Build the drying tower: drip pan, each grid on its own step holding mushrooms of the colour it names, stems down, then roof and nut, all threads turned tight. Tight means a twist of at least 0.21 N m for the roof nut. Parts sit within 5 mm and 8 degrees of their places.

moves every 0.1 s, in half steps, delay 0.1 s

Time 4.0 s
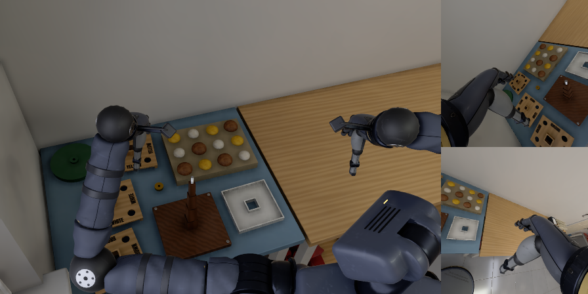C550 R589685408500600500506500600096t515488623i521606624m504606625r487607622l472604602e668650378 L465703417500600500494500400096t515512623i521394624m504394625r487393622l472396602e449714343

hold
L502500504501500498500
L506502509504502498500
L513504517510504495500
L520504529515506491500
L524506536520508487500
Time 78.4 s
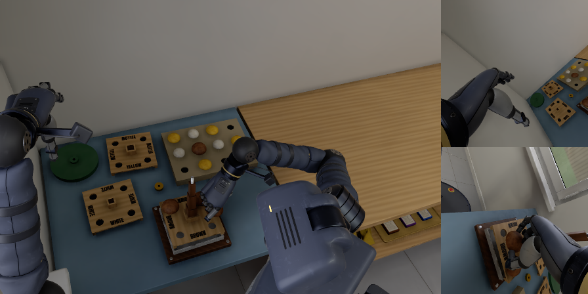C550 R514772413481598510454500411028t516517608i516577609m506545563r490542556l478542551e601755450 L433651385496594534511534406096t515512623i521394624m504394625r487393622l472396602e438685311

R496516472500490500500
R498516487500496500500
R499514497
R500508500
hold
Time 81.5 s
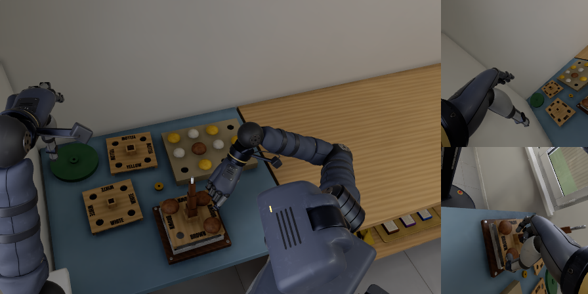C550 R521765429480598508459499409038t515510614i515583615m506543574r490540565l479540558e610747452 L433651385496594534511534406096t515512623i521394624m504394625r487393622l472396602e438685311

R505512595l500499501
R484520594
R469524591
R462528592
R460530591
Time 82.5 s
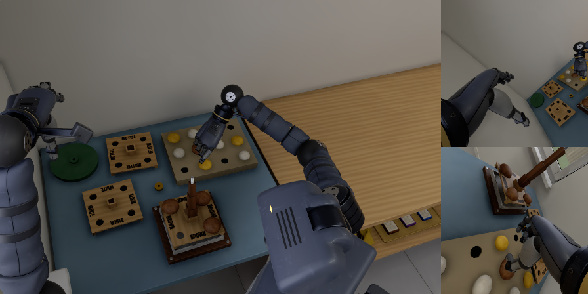C550 R506779480481598508457499410038t515510614i515583615m506543574r490540566l478539559e584748456 L433651385496594534511534406096t515512623i521394624m504394625r487393622l472396602e438685311

R467522569
R477516549
R485508528
R493502512
R498500503
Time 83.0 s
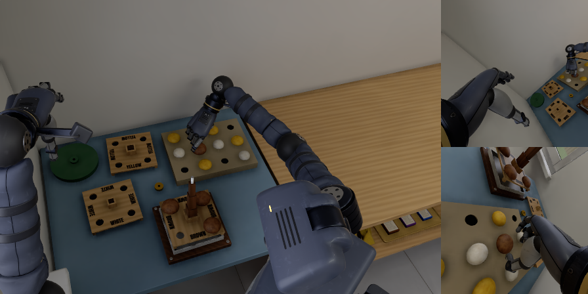C550 R500783491481598509457499410038t515510614i515583615m506543574r490540566l478539559e571744457 L433651385496594534511534406096t515512623i521394624m504394625r487393622l472396602e438685311

hold
hold
R500508500
R500518500
R500530500
R500536500
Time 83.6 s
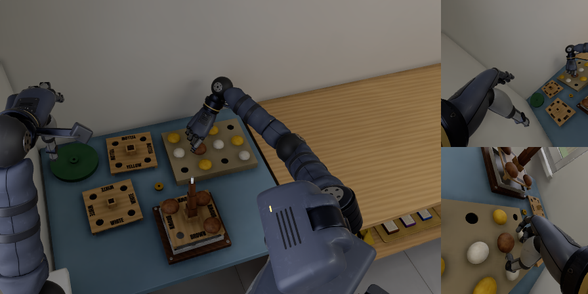C550 R500786492481598509457500410038t515510614i515583615m506543574r490540566l478539559e571745456 L433651385496594534511534406096t515512623i521394624m504394625r487393622l472396602e438685311

R501532498
R501522498
R500514500
R500512500t500503496i501496494
R500516500t502512493i502488493
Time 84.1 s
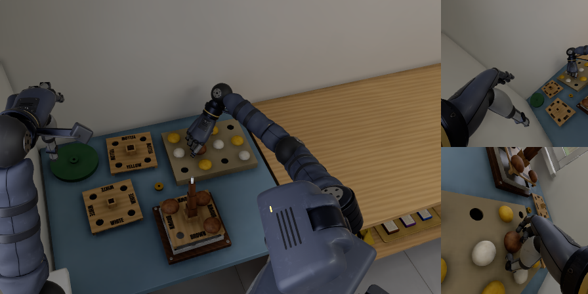C550 R500791491481598509457500410038t515510614i515583614m506543574r490540566l478539559e571746456 L434651385496594534511534407096t515512623i521394624m504394625r487393622l472396602e438685311

R499516502t502512494
R500510500t500500501i499501501
Rt499501502i500499501m500500498r500500498l501500499
Rt499504502i500496501m500500497r500500497l501501497
Rm500500497
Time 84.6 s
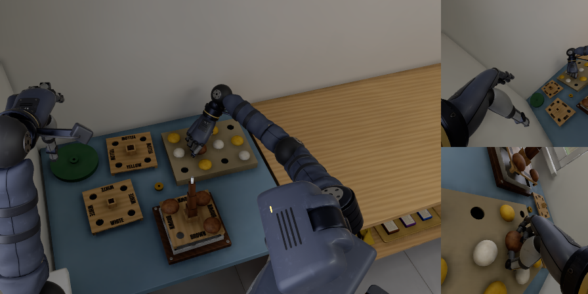C550 R500792491481598510456500410030t515516610i516577610m506543573r490540565l479539559e571747455 L433651385496594534511534407096t515512623i521394624m504394625r487393622l472396602e438685311

Rt500505499i501494498m500500497r500500497l501500497
Rm500500497r500500497l500500498
Rm500500497l500500498
Rt500505499m500500497r500501497l500500498
Rt500507497i501494497m500500497l500501498
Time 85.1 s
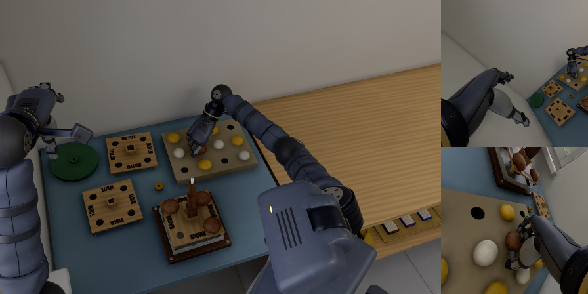C550 R500793491481598510456500410029t515516609i516576609m506543567r490540560l479540554e571747455 L433651385496594534511534407096t515512623i521394624m504394625r487393622l472396602e438685311

R500502500
R500492500t501507498m500500497r500501497l500501498
R500474500
R501456498
R499446494500502500500m500501499r500501499l500501499
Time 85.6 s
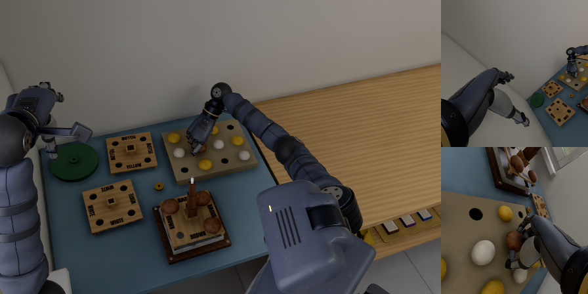C550 R500788491481598509456500410028t516517607i516576607m506543564r490542556l478541551e571745456 L433651385496594533511534406096t515512623i521394624m504394625r487393622l472396602e438685311

R494444487500504500500
R485446472500508500500
R475452454500512500500e518502502
R465454436500516500500
R459456422498518499500
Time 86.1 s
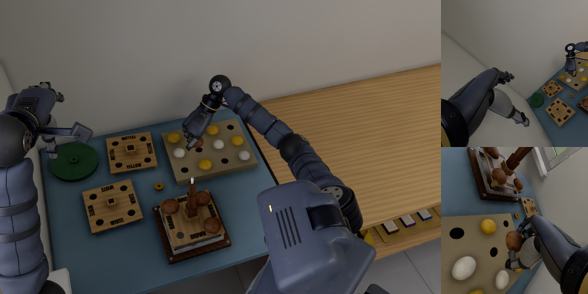C550 R495774482482598512448501414028t516517607i516576607m506544563r490542556l478542551e575745457 L433651385496594533511534406096t515512623i521394624m504394625r487393622l472396602e438685311

R456458416498520499500
R454458415499522502500
R456460416499522502500
R456460416499522502500
R456458416500522500500
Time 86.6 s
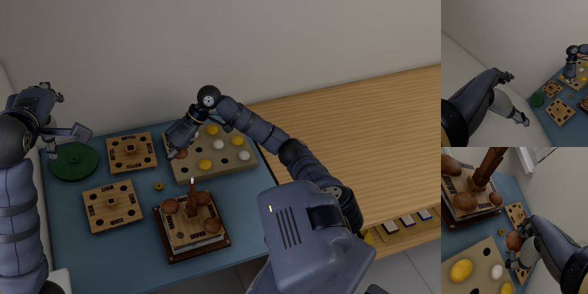C550 R482762459485598515432500427028t516517607i516576607m506544563r490542556l478542551e572748455 L433651385496594533511534406096t515512623i521394624m504394625r487393622l472396602e438685311

R454458415498522499500
R454458415497522501500
R456460416499522502500
R456458416500522500500
R456458416500522500500
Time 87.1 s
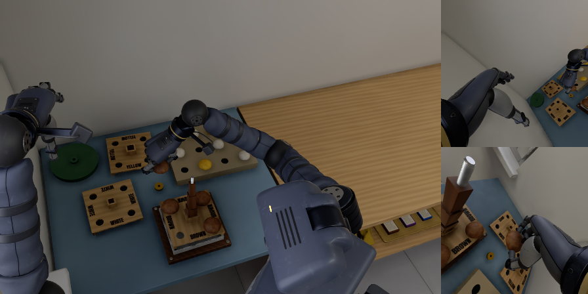C550 R470751436488598517418500443028t516517607i516576607m506544563r490542556l478542551e558747452 L433651385496594533511534406096t515512623i521394624m504394625r487393622l472396602e438685311

R457460417499520502500
R463466420499520502500
R482484427500522500500
R503504438500522500500
R532530452500522500500
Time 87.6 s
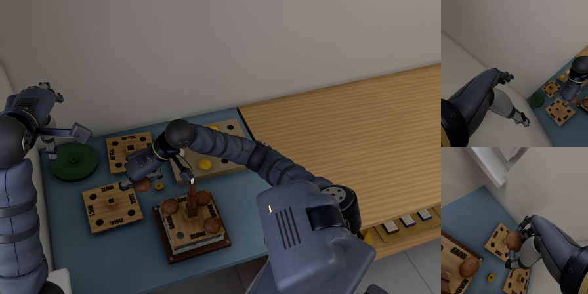C550 R463745415492598519408500460028t516517607i516576607m506544563r490542556l478542551e545745446 L433651385496594534511534406096t515512623i521394624m504394625r487393622l472396602e438685311

R555552461500522500500
R566564466500522500500
R569566465500520500500
R568566467500520500500
R566566470500520500500t499506499m500501500
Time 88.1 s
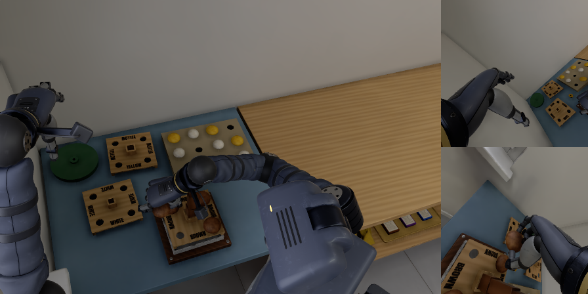C550 R480762405495598520402499480028t516517607i516576607m506544563r490543556l478542551e557757445 L433651385496594534511534406096t515512623i521394624m504394625r487393622l472396602e438685311

R554560474499516497500
R540550480499512497500
R524538489500508500500
R510528495
R503518499
